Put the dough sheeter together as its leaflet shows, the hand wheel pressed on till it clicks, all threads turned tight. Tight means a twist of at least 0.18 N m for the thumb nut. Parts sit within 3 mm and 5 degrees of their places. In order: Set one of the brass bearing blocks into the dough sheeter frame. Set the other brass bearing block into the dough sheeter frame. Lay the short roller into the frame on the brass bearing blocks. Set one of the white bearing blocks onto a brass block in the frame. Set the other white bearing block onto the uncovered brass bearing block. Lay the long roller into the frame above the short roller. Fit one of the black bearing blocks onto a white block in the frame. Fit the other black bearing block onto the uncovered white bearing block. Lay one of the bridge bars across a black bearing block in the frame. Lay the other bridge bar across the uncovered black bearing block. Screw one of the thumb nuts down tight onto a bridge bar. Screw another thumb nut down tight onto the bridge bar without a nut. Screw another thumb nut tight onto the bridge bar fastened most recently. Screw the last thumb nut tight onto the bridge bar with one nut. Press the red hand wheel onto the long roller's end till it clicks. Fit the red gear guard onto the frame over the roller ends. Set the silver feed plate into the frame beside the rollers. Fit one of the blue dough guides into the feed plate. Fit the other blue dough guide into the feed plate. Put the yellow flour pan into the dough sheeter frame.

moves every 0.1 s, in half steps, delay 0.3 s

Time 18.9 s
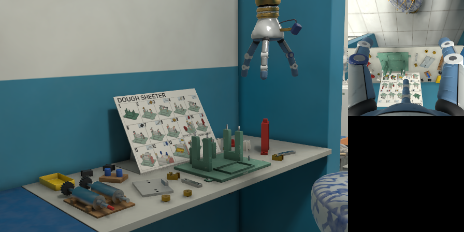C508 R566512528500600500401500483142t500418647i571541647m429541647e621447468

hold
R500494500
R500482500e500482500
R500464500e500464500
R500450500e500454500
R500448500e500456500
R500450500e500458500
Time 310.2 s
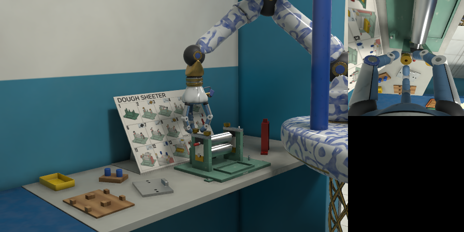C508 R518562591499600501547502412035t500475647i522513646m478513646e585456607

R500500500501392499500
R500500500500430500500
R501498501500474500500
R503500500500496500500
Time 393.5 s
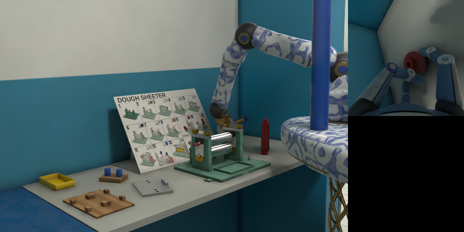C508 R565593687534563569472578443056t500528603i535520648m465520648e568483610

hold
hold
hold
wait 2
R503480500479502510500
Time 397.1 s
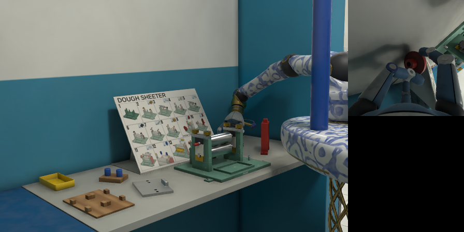C508 R561596681471576442465435432057t500528603i535521648m465521648e622512659

hold
hold
hold
hold
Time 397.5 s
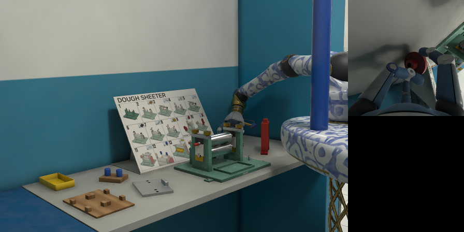C508 R561595681471576442465435432056t500528603i535520648m465520648e622512659

Ri508505500m492505500
Ri511506500m489506500
Ri511507500m488507500
Ri504502499m496502499
Ri498499500m502499499
Ri496498500m504497499
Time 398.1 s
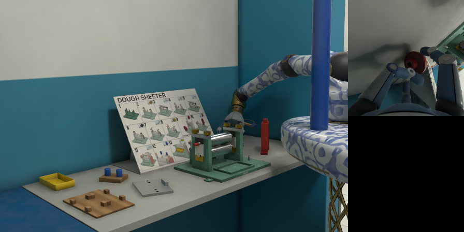C508 R561595681471576442465435432067t500528603i542524648m458524649e622512659

Ri497498500m503498499
Ri498499499
hold
hold
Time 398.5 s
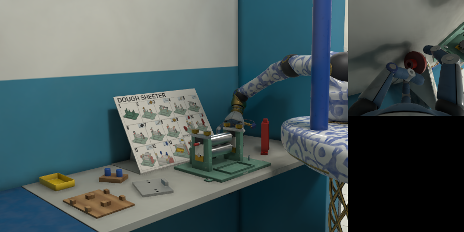C508 R561595681471576442465435432067t500528603i542524647m458524648e622512659

hold
R499494499518500490500
R497490497535498481500
R499486493547498479500
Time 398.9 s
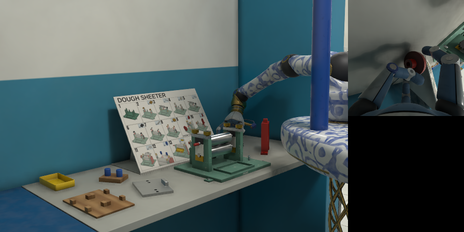C508 R561595681471576442465435432065t500528603i541523646m459524647e622512659

R497486492548500477500
R496486493548500477500
R494488492548498477500
R494488492544498479500
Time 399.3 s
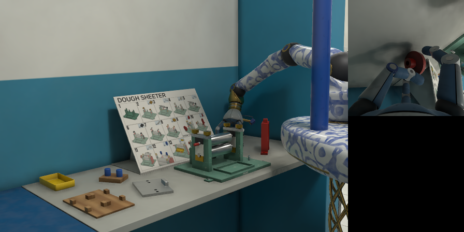C508 R561594681482591463459459419065t500528603i541523646m459524647e621491656

R496490493538500481500
R499494496523500489500
R499496499508500494500
R500498500
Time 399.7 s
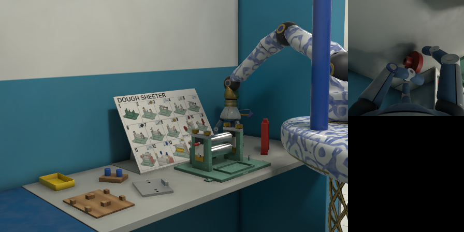C508 R560592681498600497456497410065t500528603i541524646m459524647e610475646

R500500500
hold
hold
Ri491495501m510494500
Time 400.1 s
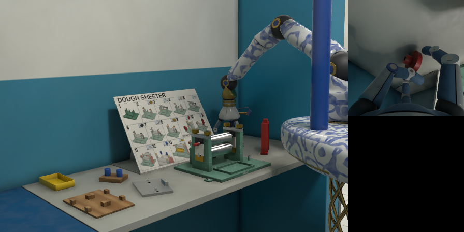C508 R560592681501600501456501410065t500528603i541524646m459524647e608474644

hold
Ri491495500m510494500
Ri490494499m510495499
Ri489494499m511495499
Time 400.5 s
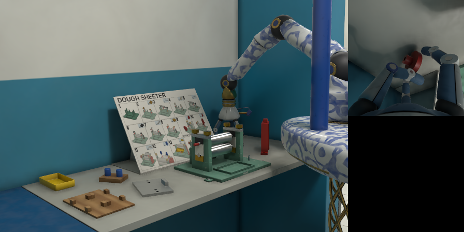C508 R560592681501600501456501410057t500528603i536521647m465520647e608474644

Ri489496499m511497499
hold
Ri489499498
hold
